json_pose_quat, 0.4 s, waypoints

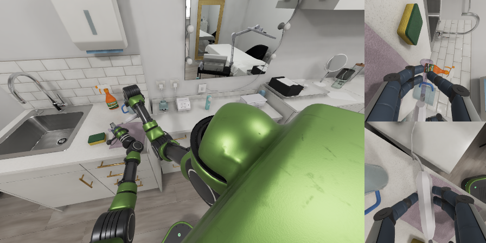R 727 -448 174, 5 -14 -99, -99 14 -7, 24, tips 0 -21 145, 12 20 146, -12 20 147. L 744 -267 166, 95 -11 -29, 29 -2 96, 4, tips 0 11 145, 12 -10 146, -12 -10 146. Camera 83 -71 738, 41 -60 -69, -82 -57 0
{"right": {"position": [0.727, -0.448, 0.174], "rotation": [0.027, 0.652, -0.754, 0.069], "gripper": 0.024, "thumb": [0.000, -0.021, 0.145], "index": [0.012, 0.020, 0.146], "middle": [-0.012, 0.020, 0.147]}, "left": {"position": [0.744, -0.267, 0.166], "rotation": [0.446, 0.598, 0.538, 0.391], "gripper": 0.004, "thumb": [0.000, 0.011, 0.145], "index": [0.012, -0.010, 0.146], "middle": [-0.012, -0.010, 0.146]}}

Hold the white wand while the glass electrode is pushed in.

{"right": {"position": [0.729, -0.449, 0.173], "rotation": [0.034, 0.660, -0.750, 0.041], "gripper": 0.009, "thumb": [0.000, -0.004, 0.139], "index": [0.012, 0.006, 0.141], "middle": [-0.012, 0.004, 0.141]}, "left": {"position": [0.743, -0.275, 0.161], "gripper": 0.000, "thumb": [0.000, -0.005, 0.137], "index": [0.012, 0.006, 0.139], "middle": [-0.012, 0.005, 0.139]}}
